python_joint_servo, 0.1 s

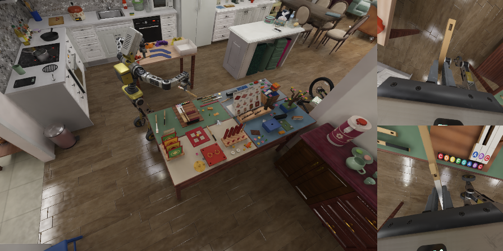R joints 98 77 -105 90 92 -83 94, 420 -464 172, 0 0 -100, -99 -16 0, 11. L joints 109 68 -94 123 103 -98 55, 351 269 282, 0 0 -100, 0 -100 0, 11. Torso joints 453. Base. Camera -546 -1551 1407, 42 43 -80, 74 -67 3
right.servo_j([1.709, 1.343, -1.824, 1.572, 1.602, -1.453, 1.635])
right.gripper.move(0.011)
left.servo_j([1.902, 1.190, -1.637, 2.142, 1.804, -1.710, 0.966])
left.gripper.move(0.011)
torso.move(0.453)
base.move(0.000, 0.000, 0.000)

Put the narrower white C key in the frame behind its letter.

right.servo_j([1.710, 1.343, -1.824, 1.574, 1.600, -1.454, 1.636])
right.gripper.move(0.000)
left.servo_j([1.903, 1.192, -1.636, 2.145, 1.804, -1.710, 0.967])
left.gripper.move(0.000)
base.move(0.052, -0.003, -0.116)
